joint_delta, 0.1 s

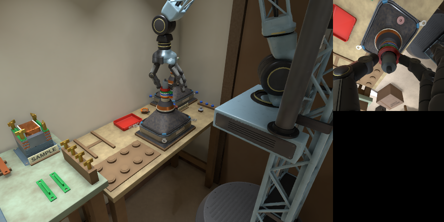R joints -31 12 -10 127 4 41 165, 502 180 266, -1 0 -100, -83 -55 0, 42, tips 0 -33 176, 30 95 176, 0 33 178, -30 94 177. Torso joints 478. Camera -208 834 646, 64 -60 -48, -69 -73 -1

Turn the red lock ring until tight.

R501499500499499501497501t500499500i500501500m500501500r500501500
